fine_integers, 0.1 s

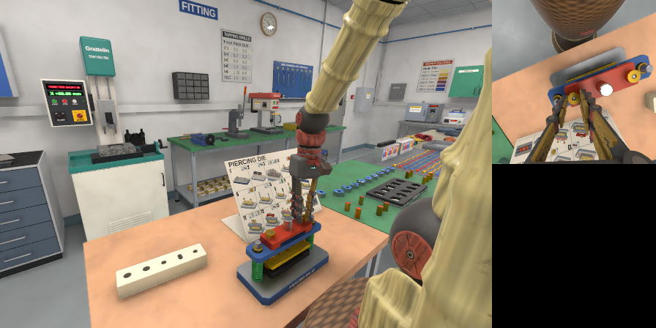R 387 -101 164, 1 0 -100, 19 98 0, 26. Base. Camera -44 337 496, 83 -47 -29, -49 -87 1
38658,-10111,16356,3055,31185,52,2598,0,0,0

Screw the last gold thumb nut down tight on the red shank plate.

38447,-10105,16313,10651,29515,-97,20,-7,6,1
